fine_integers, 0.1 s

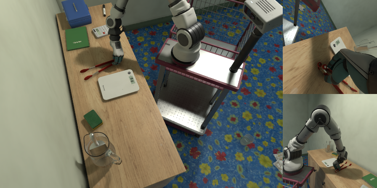R 456 -495 24, 22 -29 -93, 57 82 -12, 22, tips 15 27 125, 21 63 126, 4 65 125, -12 65 122. Camera 1130 9 972, -47 -22 -86, -43 90 0
45617,-49471,2401,8141,27051,-3109,2212,1524,2679,12453,2079,6288,12602,433,6493,12533,-1225,6538,12181

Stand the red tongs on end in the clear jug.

45617,-49480,2401,8141,27051,-3109,647,1424,2679,12453,2076,6242,12587,433,5993,12533,-1225,6038,12181
